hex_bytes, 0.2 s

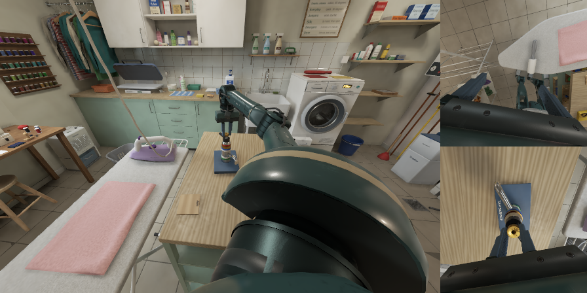R 34 365 686, 0 100 0, -98 0 -22, 24. L -515 138 -149, 0 100 0, 53 0 85, 110. Base. Head -58 33. Camera 566, 0 55 84, 100 0 0

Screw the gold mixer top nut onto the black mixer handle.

80080081B800800800DBB800800800800800800000800800800800800
